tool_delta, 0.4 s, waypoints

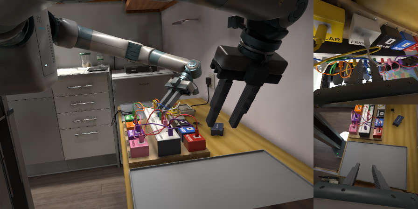R 137 189 520, -25 90 36, 96 18 21, 46. L -1 300 985, -62 58 -53, 64 -1 -76, 25. Base. Camera 400, -2 26 96, 100 6 0

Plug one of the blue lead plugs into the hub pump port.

R500500500500500500500 L496500487500500500500 B500500500
